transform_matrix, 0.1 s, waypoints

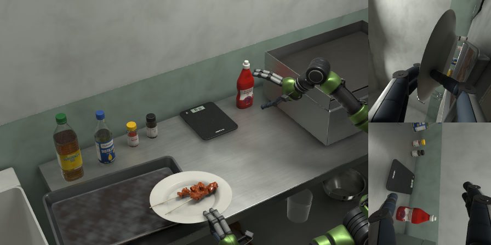R 531 -284 246, 96 -13 -26, 25 -4 97, 126, tips 0 -75 146, 12 74 147, -12 74 147. L 596 264 127, 68 -64 37, 22 -30 -93, 0, tips 0 9 140, 12 -4 146, -12 -6 147. Camera 331 1368 1356, 23 -76 -61, -96 -27 -3
right matrix: 0.139 0.253 0.957 0.531 0.990 -0.035 -0.135 -0.284 0.000 0.967 -0.256 0.246; gripper: 0.126; thumb: 0.000 -0.075 0.146; index: 0.012 0.074 0.147; middle: -0.012 0.074 0.147
left matrix: -0.704 0.220 0.675 0.596 -0.708 -0.297 -0.641 0.264 0.060 -0.929 0.365 0.127; gripper: 0.000; thumb: 0.000 0.009 0.140; index: 0.012 -0.004 0.146; middle: -0.012 -0.006 0.147

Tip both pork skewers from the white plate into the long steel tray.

right matrix: 0.137 0.257 0.957 0.530 0.991 -0.036 -0.132 -0.285 0.000 0.966 -0.260 0.246
left matrix: -0.712 0.250 0.656 0.638 -0.702 -0.249 -0.668 0.315 -0.004 -0.936 0.352 0.124; thumb: 0.000 -0.001 0.139; index: 0.012 0.024 0.124; middle: -0.012 0.026 0.121
